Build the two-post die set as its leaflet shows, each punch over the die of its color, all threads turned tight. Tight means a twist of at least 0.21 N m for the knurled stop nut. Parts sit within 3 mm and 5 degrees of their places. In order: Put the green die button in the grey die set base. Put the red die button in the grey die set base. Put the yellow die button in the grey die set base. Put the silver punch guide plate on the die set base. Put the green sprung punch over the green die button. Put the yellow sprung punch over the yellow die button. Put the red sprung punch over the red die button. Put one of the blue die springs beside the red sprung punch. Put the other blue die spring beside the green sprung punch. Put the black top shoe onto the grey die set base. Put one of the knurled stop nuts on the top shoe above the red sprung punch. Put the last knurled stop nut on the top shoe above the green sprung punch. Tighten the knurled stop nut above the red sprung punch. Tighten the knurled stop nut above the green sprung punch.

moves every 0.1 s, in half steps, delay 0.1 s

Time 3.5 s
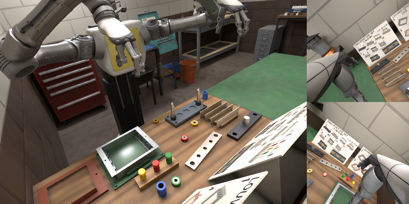C532 R474545376500600500559500419104t509490633i526612635m507613635r489544578e381529382 L576544444500600500441500581104t509510633i526388635m507387635r489457571e586539538

Rr501500493
R501504497t501504501i500498501m500498500 L502498504t501496501i500503501m500502500
R506520481500504500500t501507501i500494501m500494500 L516500514t501493501i500506501m500506500
R513540462500510500500t502510500i500491500m500491500 L533500526t502490500i500509500m500509500
R523560448500516500500t502510500i500492499m500490500 L547498537t502490500i500510500m500510500
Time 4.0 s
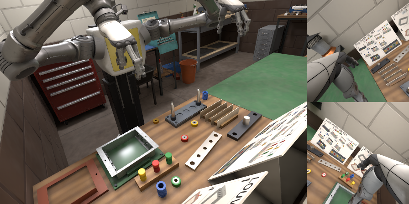C532 R476548373500600500557500418096t510495634i526606637m506609635r490544572e381530381 L578544446500600500441500581097t510505634i526392636m506391635r489457571e586539539

R531574437500522500500t502510500m500489500 L551496539t502490500i500509499m500511500
R535582436498526501500t502510500i500495499m500489500 L541496533t501495500i500510500m500511500
R537584439497530499500t502511500i500493500m500489500 L523498520t501495500i500504500m500505500
R538586441497532499500t502511500i500490500m500489500 L507498510t501496500i500505500m500505500
R536588442499532498500t502510500i500489500m500489500 Lt500497500i500502500m500502500
